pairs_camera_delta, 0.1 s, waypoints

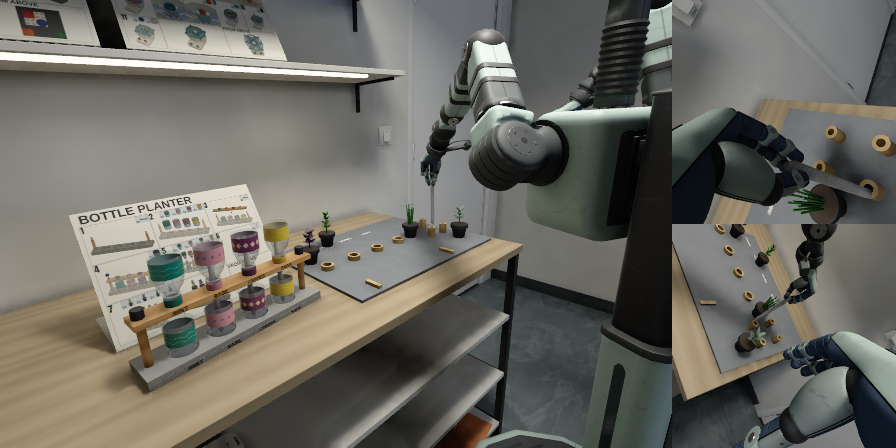R 658 -248 1038, 5 96 28, -91 -7 41, 81, tips 13 -10 103, 18 89 104, 3 90 105, -11 90 102. L 332 -144 1193, 5 96 28, 18 26 -95, 4, tips 13 -30 104, 19 -48 106, 5 -46 106, -9 -34 56. Base. Camera 1218, -5 -96 -28

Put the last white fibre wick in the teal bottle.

R: position x=-1 y=+0 z=+0 rotation rx=+0.0 ry=+0.0 rz=-0.1 | L: position x=-32 y=-41 z=-35 rotation rx=-0.2 ry=-6.0 rz=-1.5 grip=-4 thumb thumb_x=+1 thumb_y=-9 thumb_z=-3 index index_x=-1 index_y=+6 index_z=-2 middle middle_x=+0 middle_y=+4 middle_z=-2 ring ring_x=+0 ring_y=+0 ring_z=-1 | base forward=+0 left=+0 turn_left=+0.0
